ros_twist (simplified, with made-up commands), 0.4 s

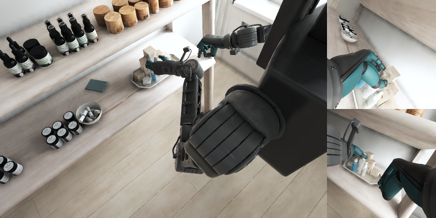R 450 -155 593, 32 30 -90, 91 18 38, 0, tips 21 44 80, 17 48 125, 6 43 75, -10 40 66. L 579 13 597, 88 -32 -35, -34 -94 0, 36, tips 15 -21 125, 24 -72 125, 6 -72 125, -10 -40 66. Base. Camera -22 420 1258, 45 -32 -83, -65 -76 -6

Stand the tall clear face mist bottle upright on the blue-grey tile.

right_twist: {linear: {x: 0.000, y: 0.000, z: 0.000}, angular: {x: 0.00, y: 0.00, z: 0.00}}
right_gripper: {position: 0.000}
right_thumb: {thumb_x: 0.000, thumb_y: 0.000, thumb_z: 0.000}
right_index: {index_x: 0.000, index_y: 0.000, index_z: 0.000}
right_middle: {middle_x: 0.000, middle_y: 0.000, middle_z: 0.000}
right_ring: {ring_x: 0.000, ring_y: 0.000, ring_z: 0.000}
left_twist: {linear: {x: 0.000, y: 0.000, z: 0.000}, angular: {x: 0.00, y: 0.00, z: 0.00}}
left_gripper: {position: 0.024}
left_thumb: {thumb_x: 0.001, thumb_y: -0.018, thumb_z: 0.000}
left_index: {index_x: 0.000, index_y: 0.015, index_z: 0.000}
left_middle: {middle_x: 0.000, middle_y: 0.019, middle_z: 0.000}
left_ring: {ring_x: 0.000, ring_y: 0.000, ring_z: 0.000}
cmd_vel: {linear: {x: 0.000, y: 0.000}, angular: {z: 0.000}}
